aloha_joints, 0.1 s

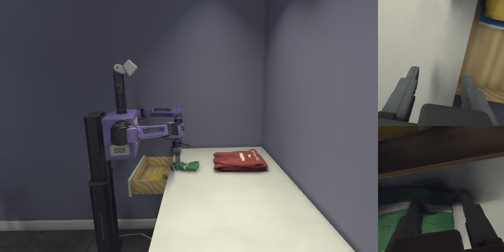R joints 88 -19 70 67 -58 -87 -61, 391 180 817, 0 -4 -100, 15 99 -4, 54. L joints 70 88 110 114 -48 -102 -41, 424 373 942, 0 -21 -98, -99 14 -3, 57. Torso joints 735. Base. Camera 283 -1547 1456, 11 97 -21, 99 -12 -3
[1.221, 1.538, 1.915, 1.988, -0.840, -1.779, -0.720, 0.61, 1.537, -0.328, 1.214, 1.168, -1.020, -1.518, -1.066, 0.57, 0.735, 0.000, 0.000, 0.000]

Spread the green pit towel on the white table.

[1.221, 1.537, 1.915, 1.987, -0.839, -1.780, -0.721, 0.61, 1.530, -0.328, 1.207, 1.167, -1.029, -1.508, -1.069, 0.57, 0.735, 0.000, 0.000, 0.000]
